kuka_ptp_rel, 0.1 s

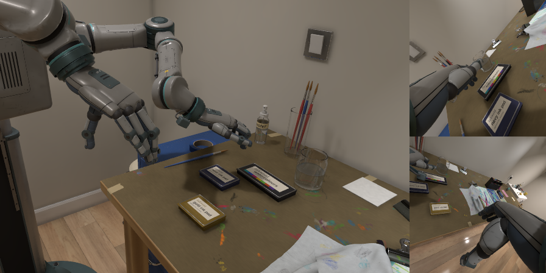R joints 138 23 50 97 98 48 -155, 579 0 226, 0 0 -100, 90 44 0, 93, tips 15 -10 122, 21 103 119, 4 105 123, -13 105 119, -28 101 98. L joints 106 64 62 112 -111 -100 135, 578 345 82, 18 20 -96, -66 -70 -27, 0, tips 65 -96 79, 23 -88 110, 6 -89 118, -13 -86 110, -33 -77 96. Torso joints 710. Camera 957 -297 469, -53 74 -42, 80 60 6

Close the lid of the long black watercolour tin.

R: PTP_REL {A1 0.22, A2 0.22, A3 -0.05, A4 0.34, A5 -0.08, A6 -0.06, A7 0.15}
L: PTP_REL {A1 2.06, A2 1.58, A3 0.39, A4 3.24, A5 2.62, A6 -3.39, A7 1.06}
